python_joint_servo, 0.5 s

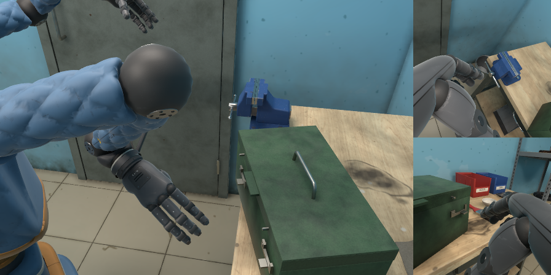R joints -60 144 32 142 -117 112 33, 372 -381 133, 50 -37 -78, -20 -93 31, 96, tips 17 -12 122, 29 105 124, 6 107 124, -18 107 121. L joints 88 38 -51 113 -109 90 -59, 523 92 369, 13 -78 -61, -81 -44 39, 96, tips 17 13 122, 29 -106 124, 6 -107 125, -18 -107 121. Torso joints 392. Camera 124 -799 650, 47 67 -57, 82 -57 0
right.servo_j([-1.049, 2.518, 0.552, 2.474, -2.036, 1.955, 0.575])
right.gripper.move(0.096)
right.move_thumb(0.017, -0.012, 0.122)
right.move_index(0.029, 0.105, 0.124)
right.move_middle(0.006, 0.107, 0.124)
right.move_ring(-0.018, 0.107, 0.121)
left.servo_j([1.534, 0.671, -0.886, 1.974, -1.901, 1.572, -1.026])
left.gripper.move(0.096)
left.move_thumb(0.017, 0.013, 0.122)
left.move_index(0.029, -0.106, 0.124)
left.move_middle(0.006, -0.107, 0.125)
left.move_ring(-0.018, -0.107, 0.121)
torso.move(0.392)

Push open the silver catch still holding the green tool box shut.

finish()
